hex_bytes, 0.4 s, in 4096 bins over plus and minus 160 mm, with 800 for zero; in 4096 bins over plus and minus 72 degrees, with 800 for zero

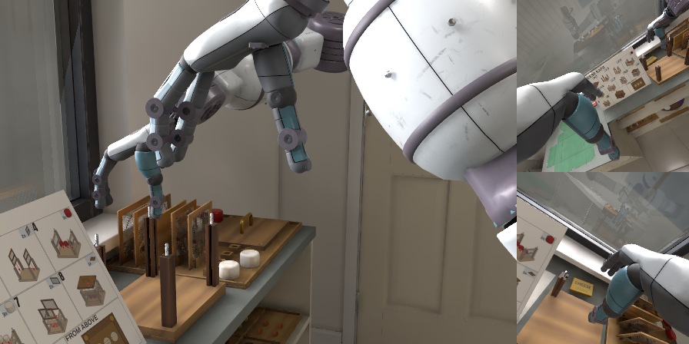R -243 334 1172, -8 100 4, -92 -9 38, 96, tips 21 -1 154, 33 115 155, 9 116 155. L -26 133 665, 0 100 -1, 94 0 -33, 119, tips 21 14 152, 30 -130 154, 6 -130 154. Base. Camera 543, 0 23 97, 100 0 0

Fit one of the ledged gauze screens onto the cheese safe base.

6327D77F27EE8017FF4B58018398007FF7C57FF7FF7B2800800800800800800800000800800800800800800800800800800800800
